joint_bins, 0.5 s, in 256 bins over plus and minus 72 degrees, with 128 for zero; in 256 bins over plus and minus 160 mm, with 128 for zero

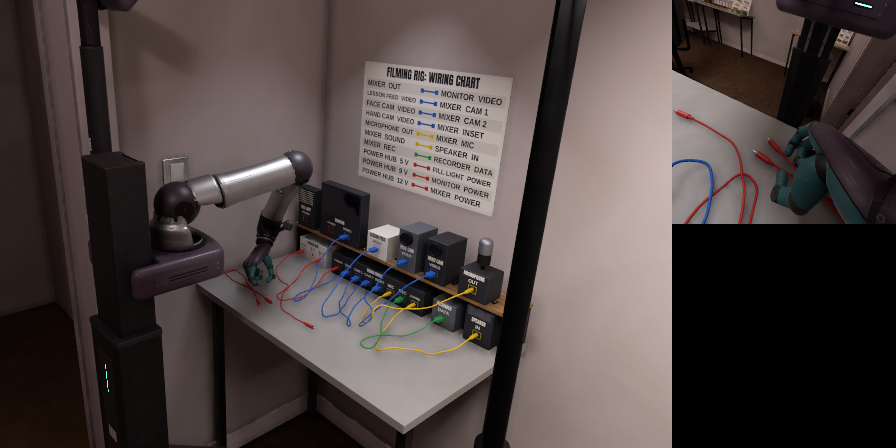R joints 10 80 46 88 129 -86 60, 392 72 41, 2 -40 -92, -100 -10 2, 11, tips 17 28 106, 18 65 108, 7 43 74, -10 40 66, -21 39 60. Torso joints 785. Base. Camera -597 -1245 858, 66 67 -34, 72 -69 5

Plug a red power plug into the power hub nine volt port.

123 143 128 98 139 99 104 29 128 128 128 128 128 128 128 128 128 128 128 128 128 128 128 128 128 128 128
